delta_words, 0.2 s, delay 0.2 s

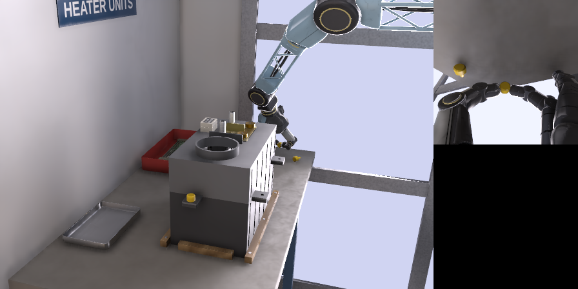R 256 615 1643, 32 86 39, -73 -4 69, 14, tips 0 -22 158, 30 101 173, 0 16 160, -30 101 174. Base. Camera 651, 1 35 94, 100 -2 0

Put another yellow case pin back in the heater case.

R right 2 up 48 near 22 cw 4 close 14t500502499i500501500m500496497r500502499 B500500500
